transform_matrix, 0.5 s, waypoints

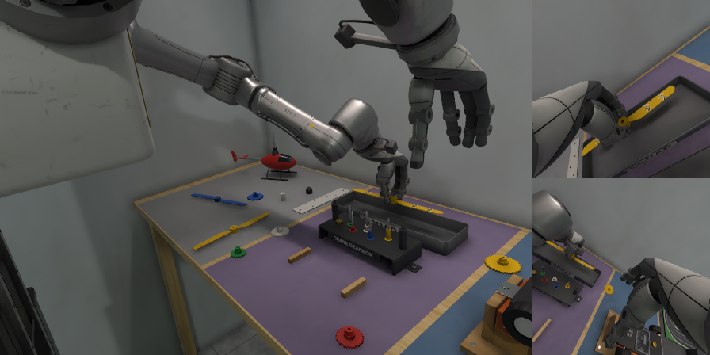R 483 -215 273, 0 0 -100, 100 0 0, 104, tips 9 -10 133, 25 112 135, 7 113 135, -11 113 131. L 665 -1 70, 0 0 -100, -100 -4 0, 14, tips 16 -37 134, 25 -68 135, 7 -67 135, -11 -47 60. Base. Camera 37 -474 424, 49 80 -34, 83 -55 -12
right matrix: 0.000 1.000 -0.002 0.483 1.000 0.000 0.000 -0.215 0.000 -0.002 -1.000 0.273; gripper: 0.104; thumb: 0.009 -0.010 0.133; index: 0.025 0.112 0.135; middle: 0.007 0.113 0.135; ring: -0.011 0.113 0.131
left matrix: 0.043 -0.999 -0.001 0.665 -0.999 -0.043 0.004 -0.001 -0.004 0.001 -1.000 0.070; gripper: 0.014; thumb: 0.016 -0.037 0.134; index: 0.025 -0.068 0.135; middle: 0.007 -0.067 0.135; ring: -0.011 -0.047 0.060
base: 0.000 0.000 0.000

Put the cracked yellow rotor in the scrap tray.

right matrix: -0.001 1.000 -0.002 0.483 1.000 0.001 -0.005 -0.216 -0.005 -0.002 -1.000 0.273
left matrix: 0.016 -1.000 -0.002 0.658 -1.000 -0.016 0.005 0.005 -0.005 0.002 -1.000 0.063; gripper: 0.000; thumb: 0.014 -0.047 0.131; index: 0.025 -0.062 0.134; middle: 0.007 -0.063 0.134; ring: -0.011 -0.046 0.060
